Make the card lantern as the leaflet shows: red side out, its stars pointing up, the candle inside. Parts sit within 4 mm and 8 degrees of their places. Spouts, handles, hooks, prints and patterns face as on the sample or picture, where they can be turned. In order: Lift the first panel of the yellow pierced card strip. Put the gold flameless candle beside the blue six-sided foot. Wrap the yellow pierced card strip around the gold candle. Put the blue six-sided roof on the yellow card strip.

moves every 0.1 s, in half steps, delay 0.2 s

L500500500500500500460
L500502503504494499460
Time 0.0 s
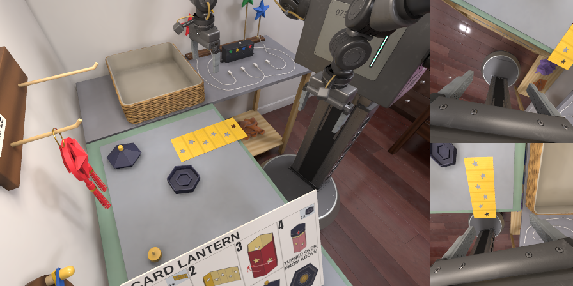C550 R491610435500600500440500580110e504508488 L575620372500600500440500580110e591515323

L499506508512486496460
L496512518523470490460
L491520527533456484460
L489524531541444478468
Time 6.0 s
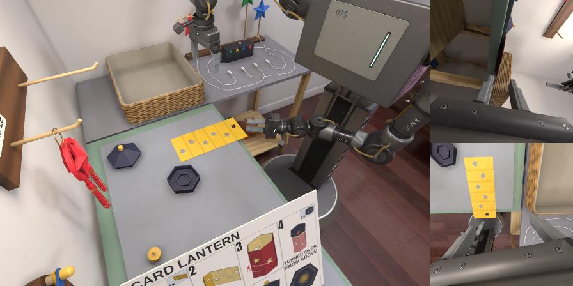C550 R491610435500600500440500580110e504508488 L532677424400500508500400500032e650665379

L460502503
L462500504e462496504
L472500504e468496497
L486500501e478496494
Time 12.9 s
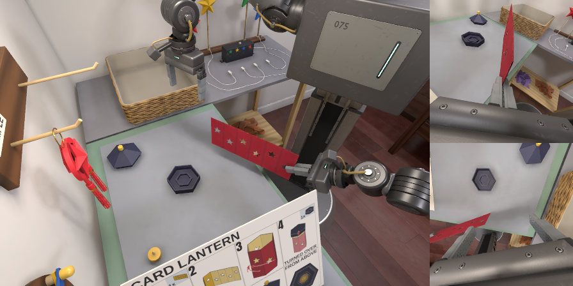C550 R477607392498600495425502566110e483507453 L553648348430550551559500581001e656609281

R447484543484514505500e507514581
R445488547482516503500e508520585
R448494550482516503500e508528585
R451500551480514503500e509538587
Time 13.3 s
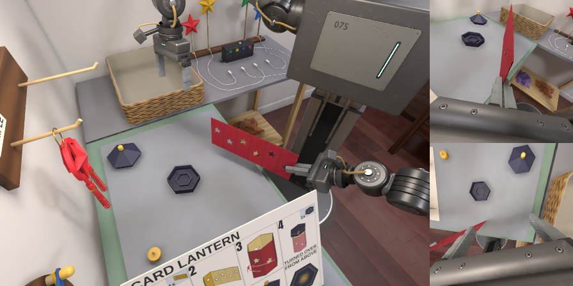C550 R466603400493598483432507573110e485509468 L553648348430550551559500581001e656609280

R454508548478514501500e507548588
R461516545480512500500e504558583
R465526540480512500500e501566577
R469534532479510499500
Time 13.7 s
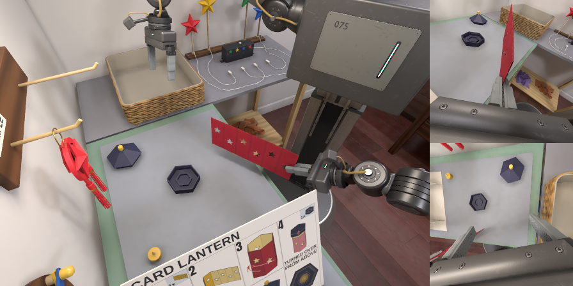C550 R455603410489595470439518578110e486517486 L553648348430550551559500581001e656609281

R477542520478506497500
R485550507478502497500e493590553
R491556492478500497500e487598538
R497558477480498497500e481598522
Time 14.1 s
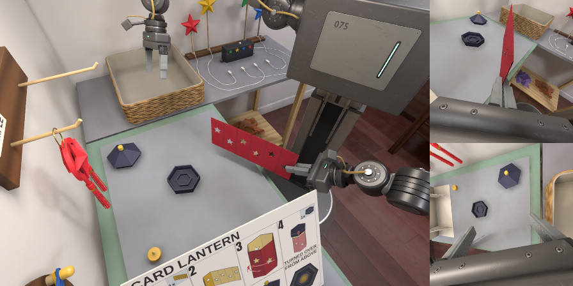C550 R449610417488589456445531578110e486532501 L553648348430550551559500581001e656609281

R502558460482494496500e477594510
R508556445483490498500e472594494
R514552433484486499500e469588479
R521548423486482501500e464580467
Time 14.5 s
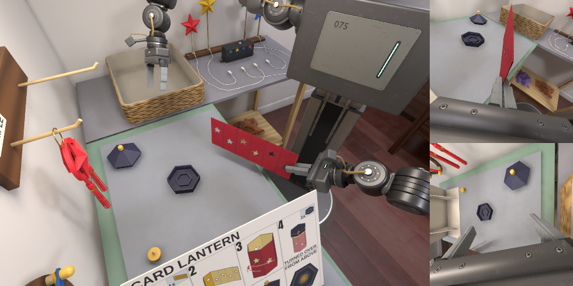C550 R448622413491582443444543571110e483552507 L553648348430550551559500581001e656609281

R527542414487480503500
R529534407489478506500
R532526404492476509500e462554438
R532516404491476512500e463534432
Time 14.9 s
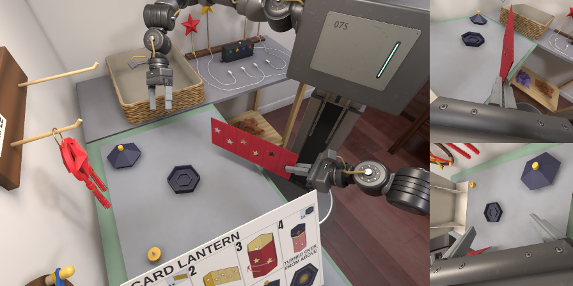C550 R451631400498576435437550560110e476569500 L553648348430550551559500581001e656609280

R532508404493476513500e464514427
R533504409497474515500e466506423
R531498416499474518500e470494425
R529496422499474521500e474486427
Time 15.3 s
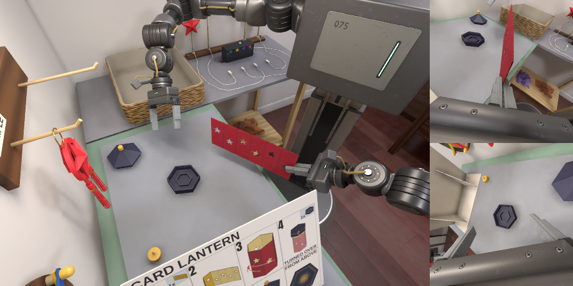C550 R458636377505571430424548543110e468577486 L553648348430550551559500581001e656609281

R522492430500476523500e478480429
R518488438501478522500e482472433
R516484445503480523500e485464438
R511484451503482523500e489464443
